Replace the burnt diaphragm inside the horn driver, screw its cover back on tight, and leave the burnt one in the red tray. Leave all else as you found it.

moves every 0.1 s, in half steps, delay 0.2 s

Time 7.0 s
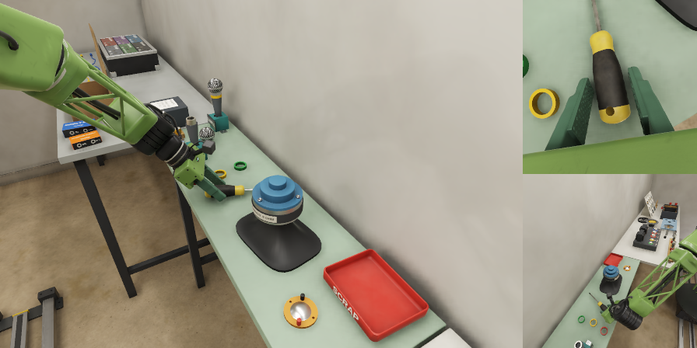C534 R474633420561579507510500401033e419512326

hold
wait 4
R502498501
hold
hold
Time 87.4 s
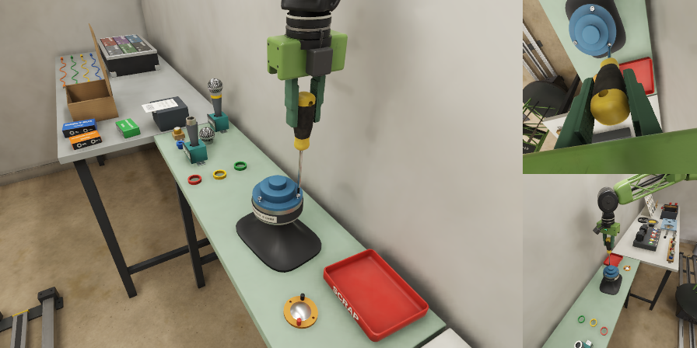C534 R517566377500600500596500528032e458475282

R500516500
R500514500500476500500
R500506500500440500500
R500506500498424499500
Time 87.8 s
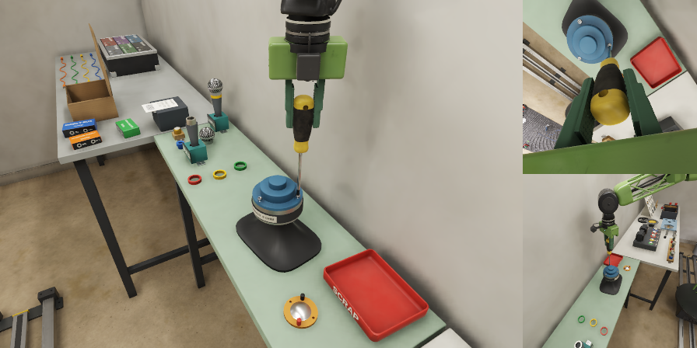C534 R517567377500600500600500500032e458475282

R502506501498420499500
R500506500500420500500
R502506501499420502500
R499506502500420500500
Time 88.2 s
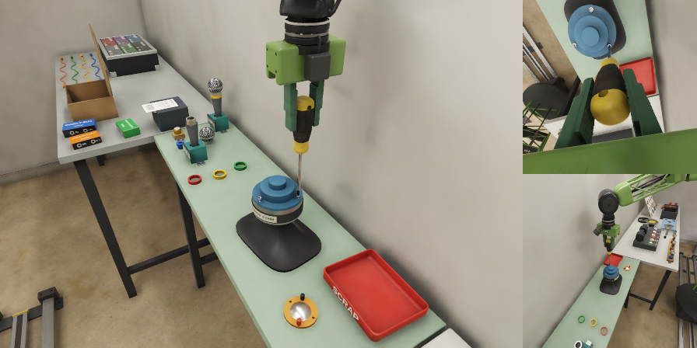C534 R517567377500600500585500553032e458475282

R499506502500420500500
R499506502500418500500
R499506502499418502500
R500506500499420502500
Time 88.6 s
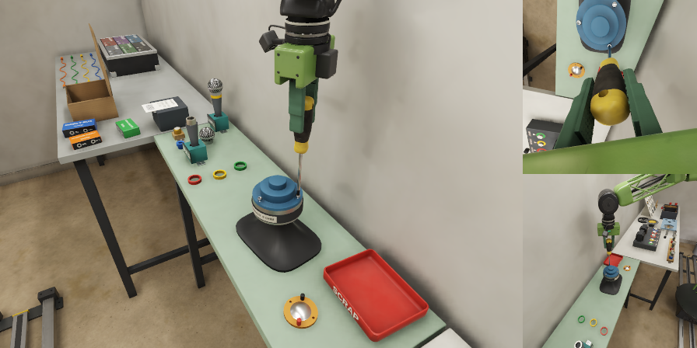C534 R517567377500600500540500592032e458475283

R500506500499420502500
R498506499499420502500
R497506501500418500500
R497506501500418500500
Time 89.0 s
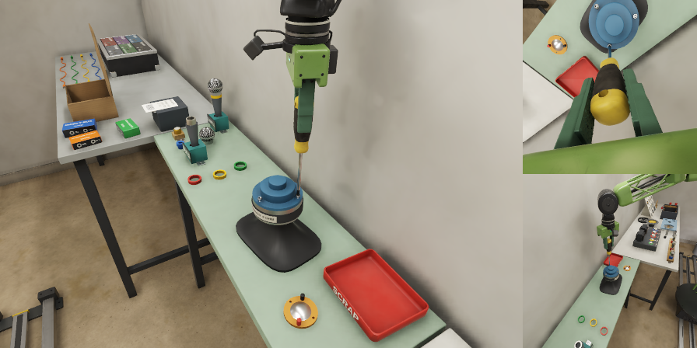C534 R517567378500600500481500598032e458475283

R498506499499420502500
R498506499499420502500
R498506499499420502500
R498506499497420501500
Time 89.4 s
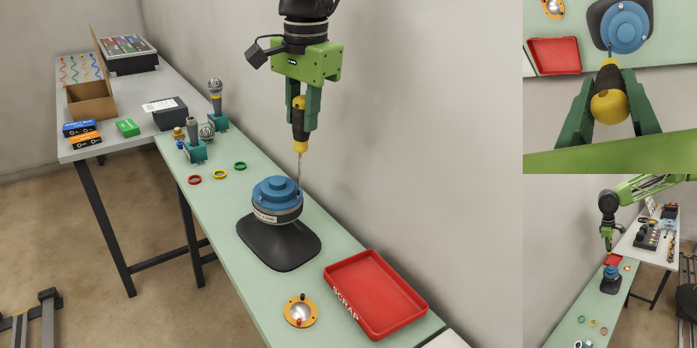C534 R517567378501600501428500570032e457474282

R498506499499418502500
R498508499499418502500
R498508499497420501500
R498508499497420501500
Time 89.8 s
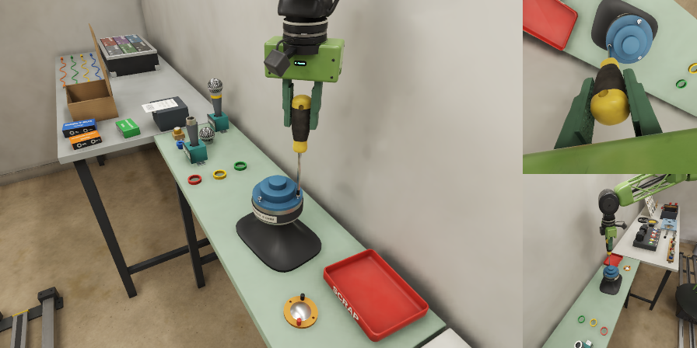C534 R516567378501600501401501516032e457474282

R499508497499420502500
R501508498499420502500
R501508498497418501500
R499508497497418501500
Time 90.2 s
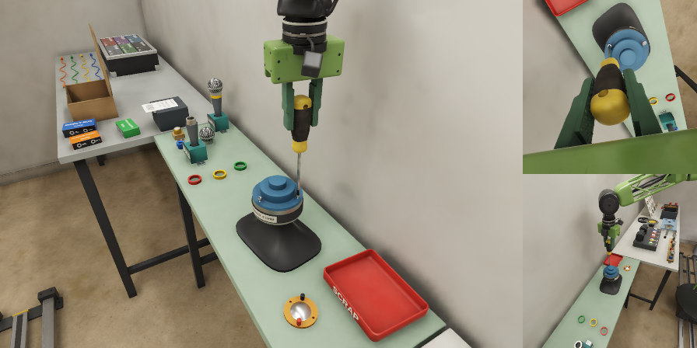C534 R516567377501600501409501458032e457474282

R499508497497420501500
R501508498497420501500
R501508498497418501500
R501508498497420501500
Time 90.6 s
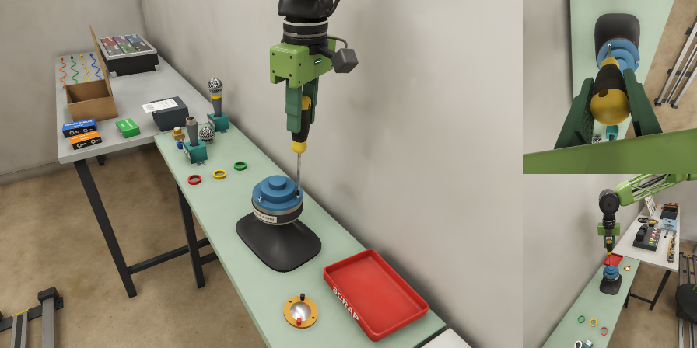C534 R516567377500600501449501414032e457474282

R501508498497440501500
hold
hold
R499508497498498499500
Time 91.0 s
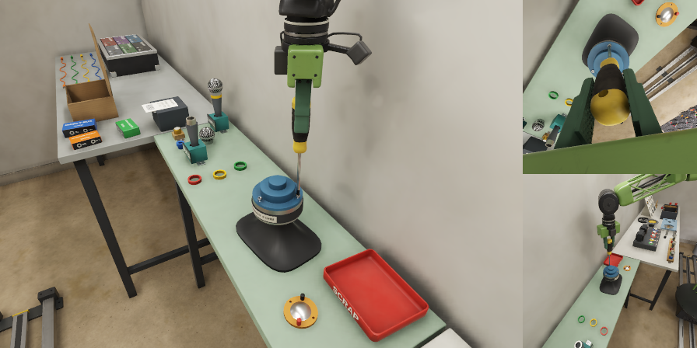C534 R516567377500600500496500400032e457474282

hold
hold
R500502500
R500492500
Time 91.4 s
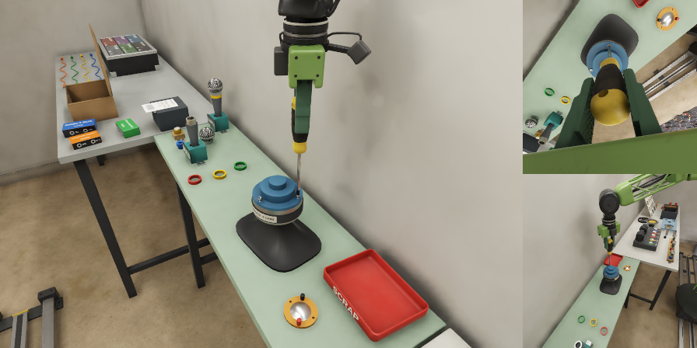C534 R516567377500600501496501400032e457474282

R500488500497520501500
R501490498500552500500
R500498500500572500500
R500498500500578500500
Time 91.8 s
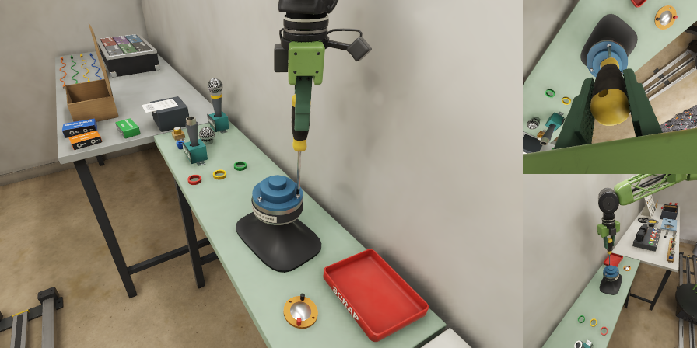C534 R516566377500600500484500401032e457474282

R499500502500578500500
R499500502500578500500
R499500502500578500500
R500500500500578500500
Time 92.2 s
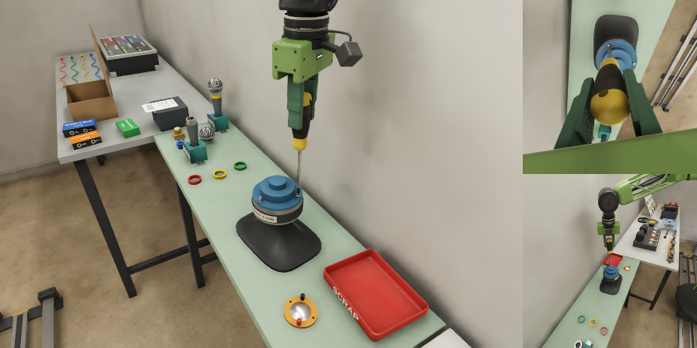C534 R516566377500600500432500427032e457474282

R500498500500578500500
R502498501500580500500
R502500501500580500500
R500500500500578500500
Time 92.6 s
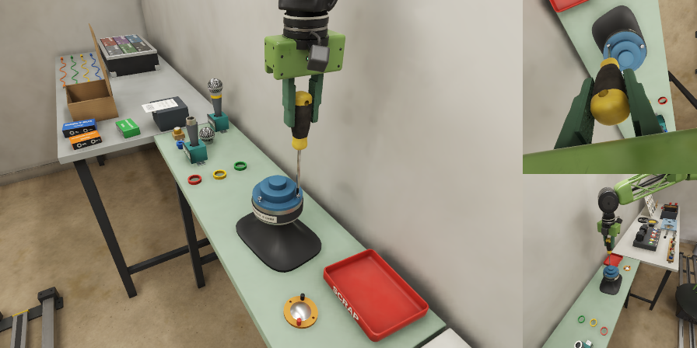C534 R516565377500600500402500478032e457474282

R500500500500578500500
R502500501500578500500
R502500501500578500500
R500500500500578500500
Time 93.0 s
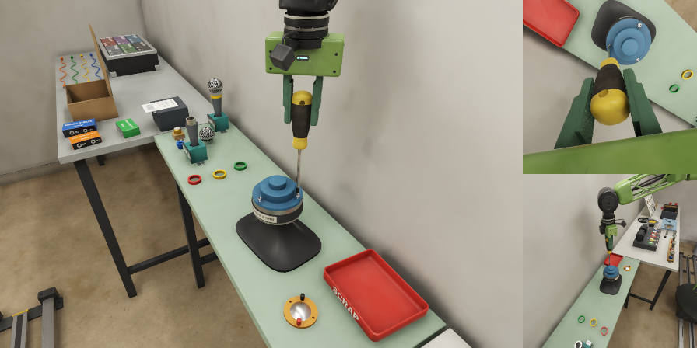C534 R516566378500600500407500538032e457475282

R500500500500578500500
R502500501500578500500
R502500501500578500500
R500500500500580500500
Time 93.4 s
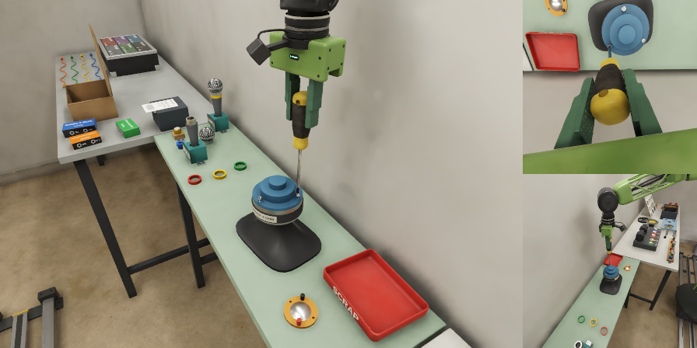C534 R517566378500600500445500584032e458475282

R501500498500578500500
R501508498500550500500
R500516500
R499514502500476500500
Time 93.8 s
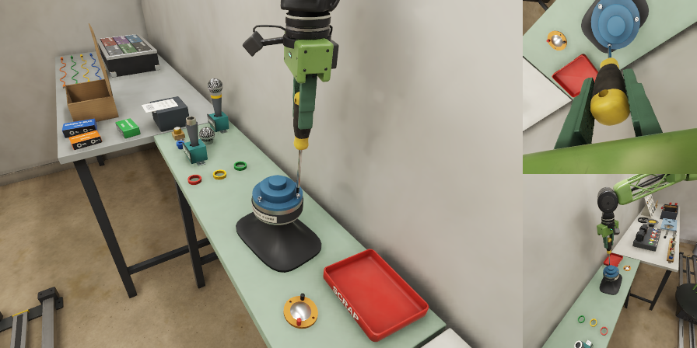C534 R517566378500600500499500600032e458475282

R497506501500440500500
R497506501500422500500
R498506499500418500500
R500506500499418502500
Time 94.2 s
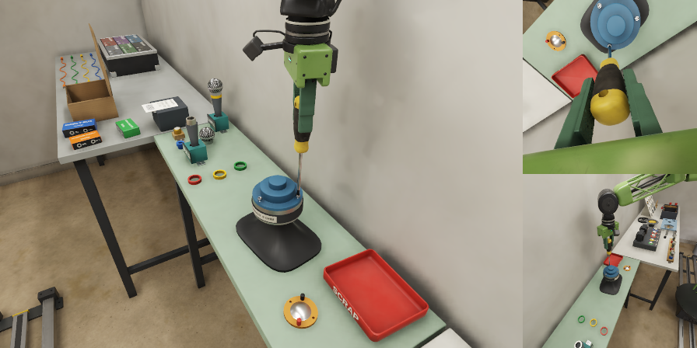C534 R517567378500600500474500597032e457475282

R500506500499416502500
R497506501497416501500
R497506501498418499500
R498508499499418502500
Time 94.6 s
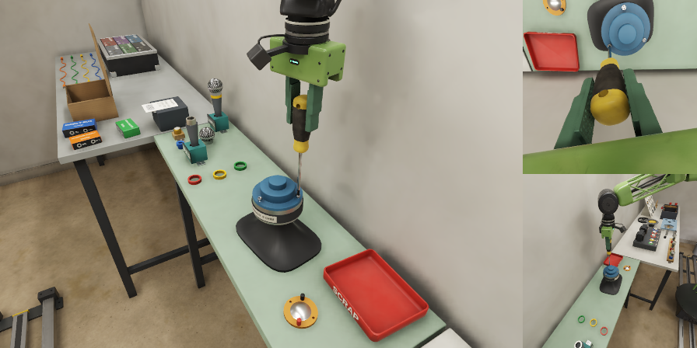C534 R517567378500600500422500563032e457475283

R499508497499416502500
R498508499499416502500
R498508499497418501500
R500508500499418502500
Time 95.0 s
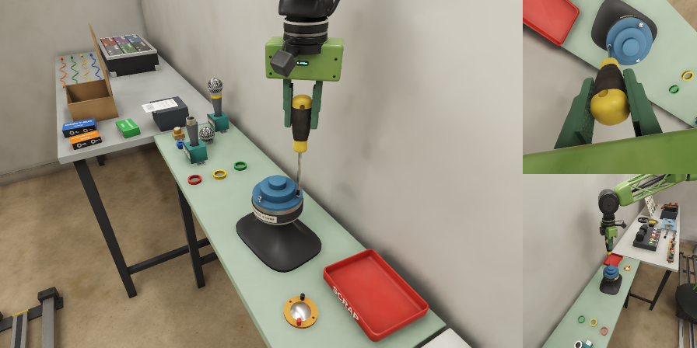C534 R516567378501600501400501506032e457474282

R499508497499418502500
R499508497499416502500
R498508499497416501500
R500508500497418501500
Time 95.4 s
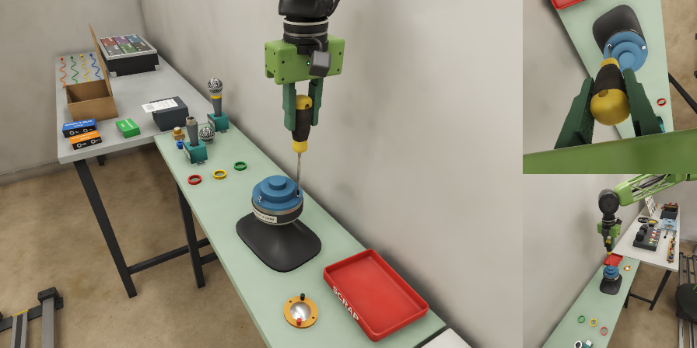C534 R516567377500600501415501447032e457474282

R501508498499418502500
R501508498499418502500
R501508498498420499500
R498508499498444499500
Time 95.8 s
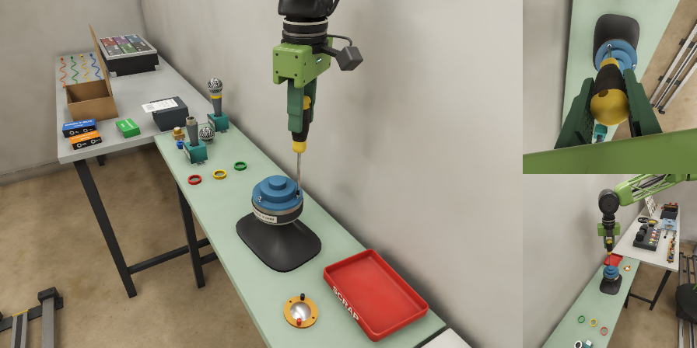C534 R516567377500600501461501408032e457474282

hold
R501508498499494502500
hold
hold
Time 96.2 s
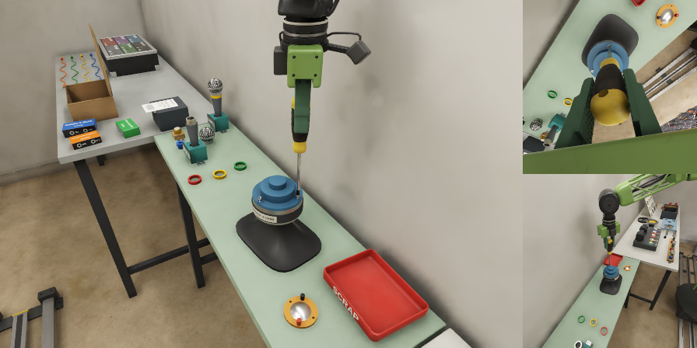C534 R516567377500600501492501400032e457474282

R500498500
R500490500
R498480499
R498476499498506499500
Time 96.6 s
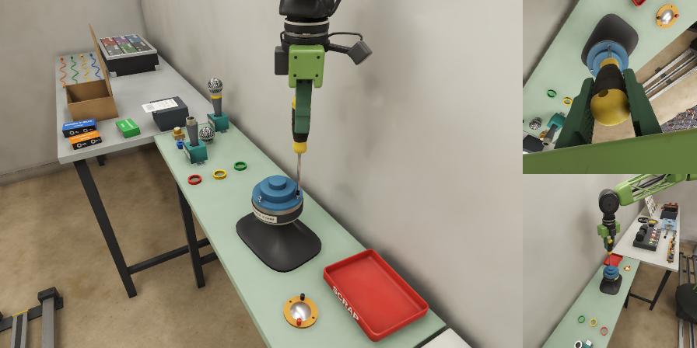C534 R516567377500600500493500400032e457474282

R499484502500534500500
R500494504500564500500
R501498505500578500500
R499498509500580500500
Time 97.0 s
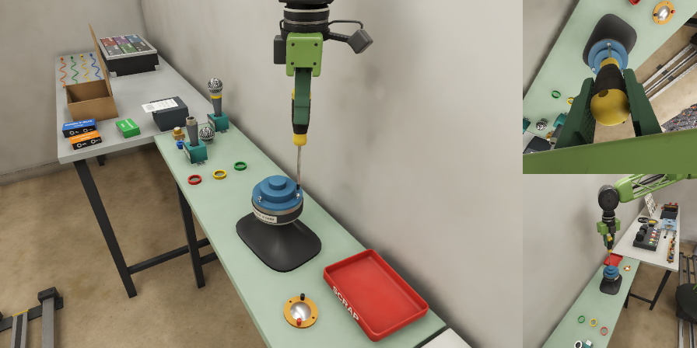C534 R516563377500600500475500403032e457474282

R498498511500578500500
R498498511500578500500
R497498512500580500500
R497498512500580500500
